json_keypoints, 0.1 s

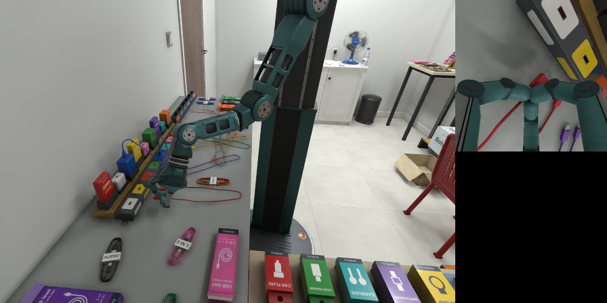R 448 -361 28, 1 -48 -88, -85 -47 25, 1, tips 0 -10 136, 6 3 134, -9 5 136. Base. Camera 958 8 580, -82 -23 -53, -28 96 1
{"arm": {"points": [447.3, -303.9, 133.3, 457.0, -356.2, 25.2, 439.2, -365.9, 30.3], "thumb": [0.0, -9.7, 136.1], "index": [5.5, 3.2, 134.5], "middle": [-8.8, 5.1, 136.3]}, "base": [0.0, 0.0, 0.000]}

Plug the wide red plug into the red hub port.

{"arm": {"points": [447.4, -304.1, 133.2, 456.6, -356.5, 25.2, 439.6, -365.8, 30.1], "thumb": [0.0, -4.7, 133.1], "index": [1.5, 1.2, 132.1], "middle": [-2.9, 2.2, 132.1]}}
